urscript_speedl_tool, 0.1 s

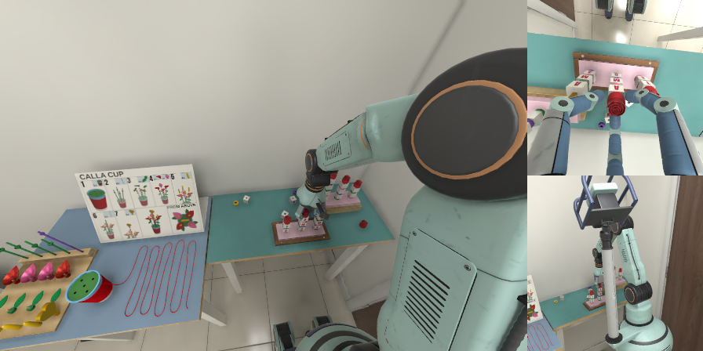R 159 569 360, 0 100 0, -96 0 29, 35, tips 0 -26 147, 22 13 147, -22 13 147. Base. Camera 1523, 0 72 69, 100 0 0

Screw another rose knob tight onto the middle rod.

speedl(in_tool([0.001, 0.004, 0.000, 0.04, 0.00, -1.19]), a=5)
rq_move(197)
set_thumb([0.000, 0.015, -0.006])
set_index([0.000, 0.000, 0.000])
set_middle([0.000, 0.000, 0.000])
set_base([0.000, 0.000, 0.00])
